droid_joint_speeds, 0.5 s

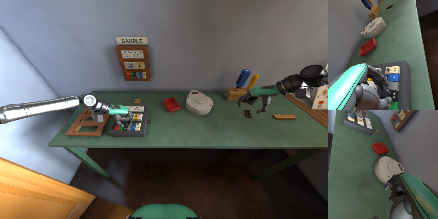R joints 118 72 -124 78 130 -57 -59, 524 -416 168, -3 -1 -100, 64 77 -3, 43, tips 15 7 119, 15 86 119, 6 44 74, -10 40 66, -22 39 59. L joints 93 62 -108 97 108 -37 -35, 508 210 71, -1 -1 -100, -54 84 0, 23, tips 15 -28 125, 23 -66 126, 6 -66 125, -10 -40 66, -21 -39 59. Torso joints 262. Base. Head 0 38. Camera 132 0 539, 72 0 -69, 0 -100 0

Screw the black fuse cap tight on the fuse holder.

[0.00, 0.00, 0.00, 0.00, 0.00, 0.00, 0.00, 0.56, 0.000, 0.000, 0.000, 0.000, 0.000, 0.000, 0.000, 0.000, 0.000, 0.000, 0.000, 0.000, 0.000, 0.000, 0.000, 0.00, 0.00, 0.00, 0.00, 0.00, 0.00, 0.00, 0.86, 0.000, -0.003, 0.000, 0.000, 0.014, 0.000, 0.000, 0.012, 0.000, 0.000, 0.000, 0.000, 0.000, 0.000, 0.000, 0.000, 0.000, 0.000, 0.000, 0.00, 0.00]
